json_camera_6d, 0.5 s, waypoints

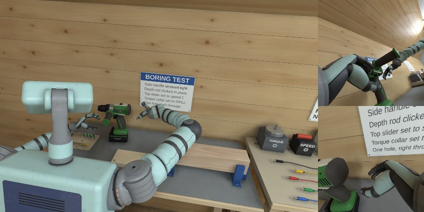R -116 63 1225, -79 43 45, 33 -33 89, 40, tips 13 13 105, 18 66 105, 3 66 105. L -358 98 1150, 95 25 21, -26 96 4, 42, tips 11 -12 105, 18 -67 106, 3 -67 105. Base. Camera 776, 5 -90 -43
{"right": {"position": [-0.116, 0.063, 1.225], "rotation": [-0.524, -0.843, -0.120, 0.327, -0.329, 0.886], "gripper": 0.040, "thumb": [0.013, 0.013, 0.105], "index": [0.018, 0.066, 0.105], "middle": [0.003, 0.066, 0.105]}, "left": {"position": [-0.358, 0.098, 1.150], "rotation": [0.188, 0.096, -0.977, -0.265, 0.963, 0.043], "gripper": 0.042, "thumb": [0.011, -0.012, 0.105], "index": [0.018, -0.067, 0.106], "middle": [0.003, -0.067, 0.105]}, "base": [0.000, 0.000, 0.000]}

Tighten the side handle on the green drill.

{"right": {"position": [-0.127, 0.025, 1.210], "rotation": [-0.510, -0.818, -0.267, 0.150, -0.390, 0.909], "gripper": 0.081, "thumb": [0.013, -0.011, 0.103], "index": [0.018, 0.089, 0.105], "middle": [0.003, 0.089, 0.105]}, "left": {"position": [-0.324, 0.061, 1.112], "rotation": [0.041, 0.427, -0.903, -0.138, 0.898, 0.419], "gripper": 0.047, "thumb": [0.011, -0.010, 0.105], "index": [0.018, -0.068, 0.106], "middle": [0.003, -0.069, 0.105]}, "base": [0.000, 0.000, 0.000]}
